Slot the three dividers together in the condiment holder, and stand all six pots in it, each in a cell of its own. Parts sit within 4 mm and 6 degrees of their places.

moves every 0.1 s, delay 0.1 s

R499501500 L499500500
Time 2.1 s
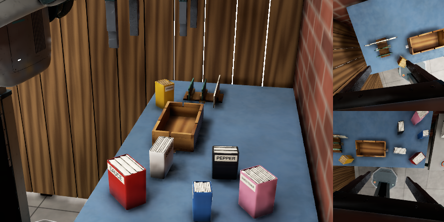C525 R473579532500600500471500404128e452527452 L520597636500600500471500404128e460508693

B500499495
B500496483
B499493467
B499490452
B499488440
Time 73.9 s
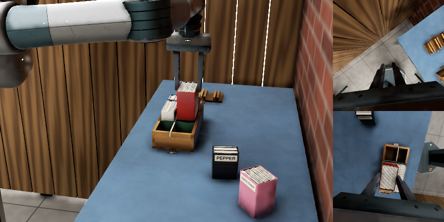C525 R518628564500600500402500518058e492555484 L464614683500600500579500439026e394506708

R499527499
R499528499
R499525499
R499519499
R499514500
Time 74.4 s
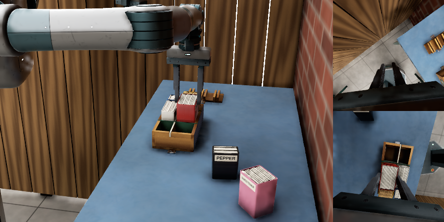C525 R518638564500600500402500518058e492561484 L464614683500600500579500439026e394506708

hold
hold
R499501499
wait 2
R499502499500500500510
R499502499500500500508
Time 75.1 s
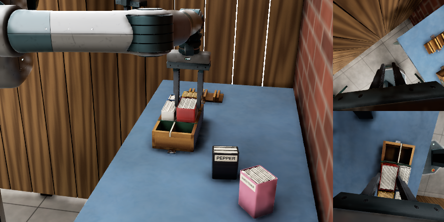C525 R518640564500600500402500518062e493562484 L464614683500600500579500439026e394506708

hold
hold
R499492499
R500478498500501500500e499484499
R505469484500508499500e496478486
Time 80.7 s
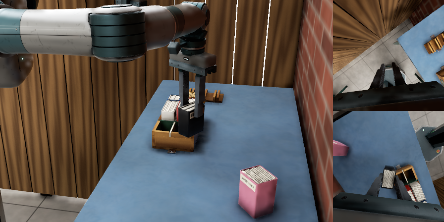C525 R515629529500600500419500559041e481555452 L464614683500600500579500439026e394505708

R455503550501459500500e515498532
R463506541500469500500
R472507531500479501500
R483506518
R491504508501495501500
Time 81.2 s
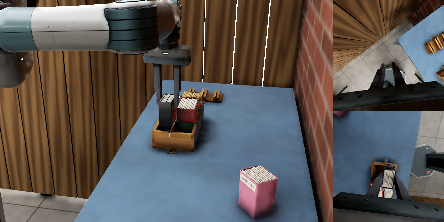C525 R501631545500600500402500520041e486555462 L464614683500600500579500439026e394505708

hold
hold
hold
R499502500
R499506500
R499512500
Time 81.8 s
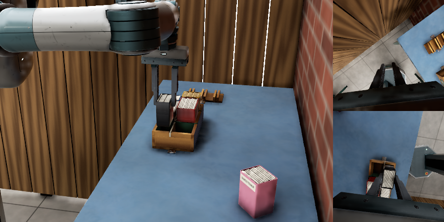C525 R500631546499600501402499518041e486555462 L464614683500600500579500439026e394505708

R499517499
R499523499
R499528499500500499500
R499529499
R499526500
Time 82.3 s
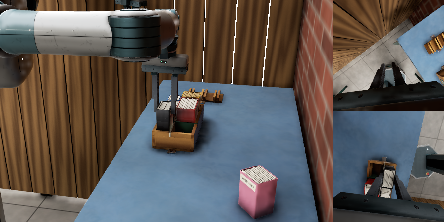C525 R500640546500600500402500518041e487561463 L464614683500600500579500439026e394506708

R499520500
R500514500
R499508499
hold
hold
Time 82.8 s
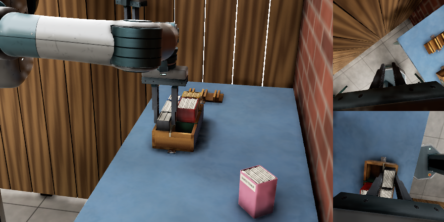C525 R500646546500600500402500518041e487565463 L464614683500600500579500439026e394505708

hold
hold
R499501499500500500540
R499501499500500500540
R499501500500500500527
hold
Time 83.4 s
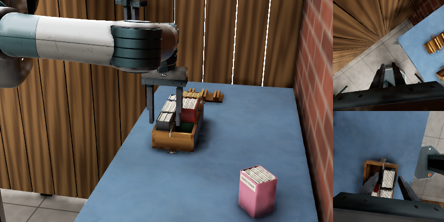C525 R500647546500600500402500518082e487565463 L464614683500600500579500439026e394506708

R500498500
R500486498
R503473493500499500500
R514466477500495500500e491476482
R526468458500492500500
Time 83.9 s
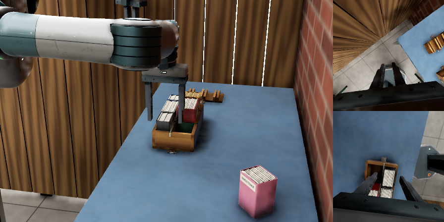C525 R501641545500600500402500517082e486561461 L464614683500600500579500439026e394506708

R537478442500488500500
R542489433500486500500
R545497428500484500500
R546500427500483500500
R546500427500482500500e481501471
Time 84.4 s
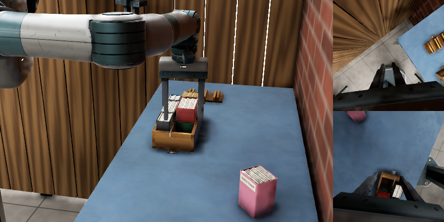C525 R517634521500600501400500499082e477559444 L464614683500600500579500439026e394506708

R546501427499481499500
R546501427499481499500
R546501427499482499500
R546501427499483499500
R545501428499483499500
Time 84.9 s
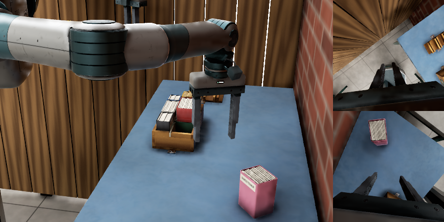C525 R534634494499600501403499476082e472560437 L464614683500600500579500439026e394506708

R543501433499485499500
R538500440499488499500
R531500452499491499500
R523500464499494499500
R514501479
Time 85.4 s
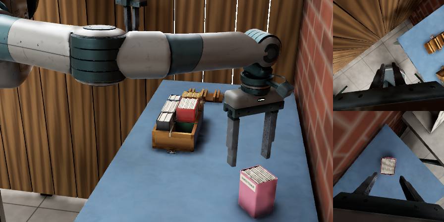C525 R553634466499600501410500457082e473562438 L464614683500600500579500439026e394506708

hold
hold
hold
R499500500
hold
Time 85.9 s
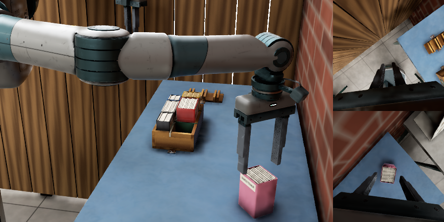C525 R555634462500600500411500455082e474562439 L464614683500600500579500439026e394506708

R499503500
R499508500
R499514500500501500500
R499518500
R499518500
R499516500
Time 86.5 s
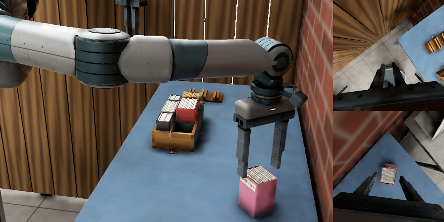C525 R555638462500600500410500455082e474564439 L464614683500600500579500439026e394506708

R499511500
hold
hold
hold
hold
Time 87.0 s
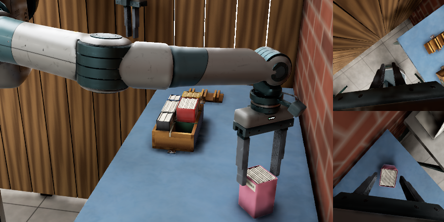C525 R555642462500600500410500456082e474566440 L464614683500600500579500439026e394506708

R499500500500500500469
hold
hold
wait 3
R499493501
R498481503e499487499 Le502500500
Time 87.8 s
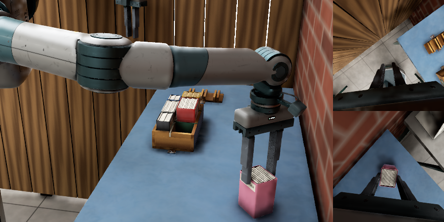C525 R555642462500600500410500456058e474566440 L464614683500600500579500439026e394506708

R493467512500502499500
R485457526500505499500
R477457542500510500500
R470463556500513500500
R466474565501515501500
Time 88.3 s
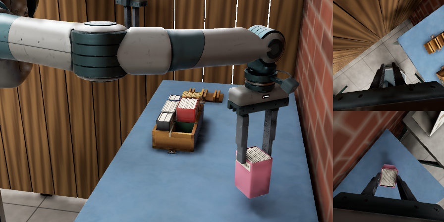C525 R551628471501600500408500462058e472558438 L464614683500600500579500439026e394506708

R463483570501516501500
R462491572501518501500e507489512
R461495573501518500500
R461498573501519500500
R461500574501518500500
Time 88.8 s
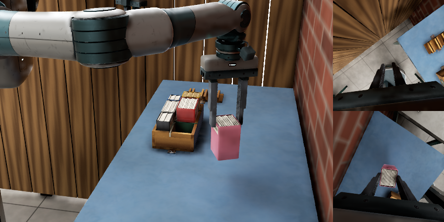C525 R536622500501600500401501485058e475553442 L464614683500600500579500439026e394506708

R461501573501518501500
R461502573501517501500
R463502569500516501500e520492538
R466503563500513500500
R472504552500510500500
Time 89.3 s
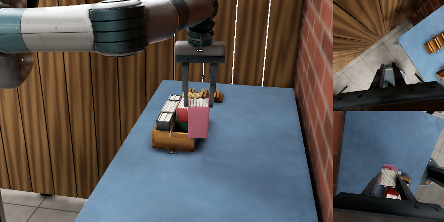C525 R521623529500600500400500510058e482551456 L464614683500600500579500439026e394506708

R478506540501507500500
R485506526
R492504513501502500500
R496502505
hold
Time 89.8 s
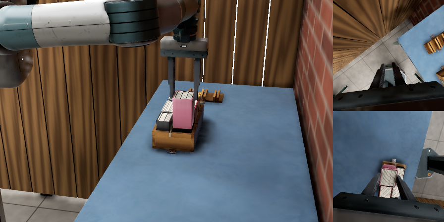C525 R514625543500600500402500518058e486551463 L464614683500600500579500439026e394506708

hold
hold
R499503499
R499506499
R499511499
R499517500500501500500
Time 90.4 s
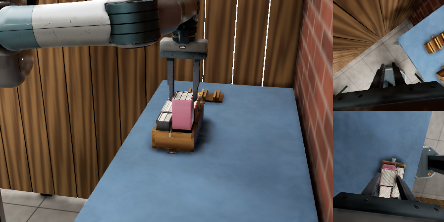C525 R513626543500600500402500518058e486552463 L464614683500600500579500439026e394506708

R499523500
R499528500
R499528499500500500500
R499526499
R499519499
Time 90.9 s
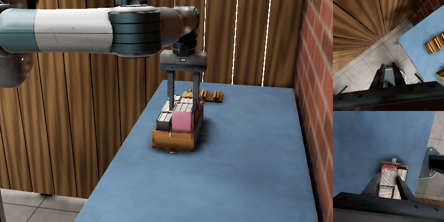C525 R513637543500600500402500518058e487558463 L464614683500600500579500439026e394506708

R499514500
R499508500
hold
hold
R499502499500500500522
hold
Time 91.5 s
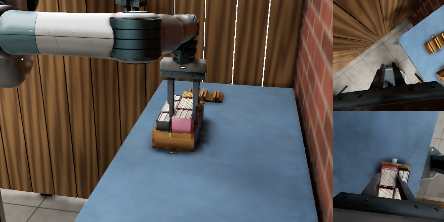C525 R513640543500600500402500518058e487560464 L464614683500600500579500439026e394506708

hold
hold
R499498500
R499489500
R499476500
R499460500e497475498
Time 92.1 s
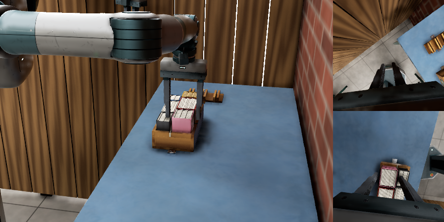C525 R513639543500600500402500518080e487559464 L464614683500600500579500439026e394506708

R499448499e496468499
R499445499e496467501
R499448499e495469500
R499457499e496476501
R499467499
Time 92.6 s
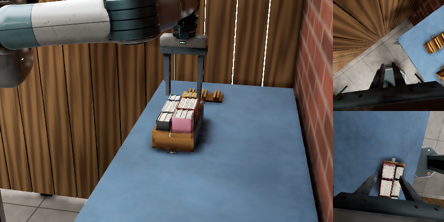C525 R514618543500600500402500518080e485546463 L464614683500600500579500439026e394506708

R499480499
hold
hold
hold
hold
